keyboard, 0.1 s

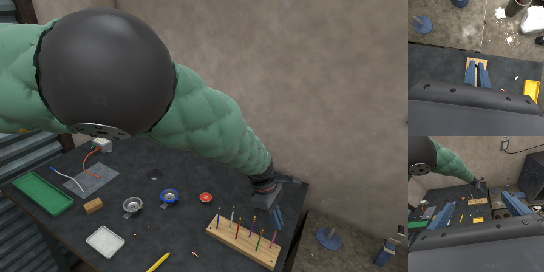R -16 167 31, 44 34 83, 89 -5 -45, 110. L 253 583 442, 40 87 -29, -58 0 -81, 7. Camera 727, 3 54 84, 100 -6 0

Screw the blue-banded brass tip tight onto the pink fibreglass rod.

L> d1 w1 e12 x7
